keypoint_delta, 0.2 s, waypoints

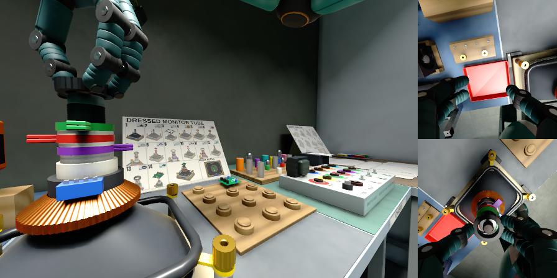R -125 -54 144, 0 100 1, 97 0 -24, 35, tips 0 -26 145, 12 26 146, -12 26 147. L -361 -31 120, 0 100 0, 96 0 28, 53, tips 0 36 145, 12 -34 146, -12 -35 147. Base. Head -7 2. Camera 197, 0 4 100, 100 0 0

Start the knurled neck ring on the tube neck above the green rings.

R500515500514500496486500504t500512496i500492498m500490497 L500500500504500501496500499t500500500i500501500m500501500 B500500500 E500500
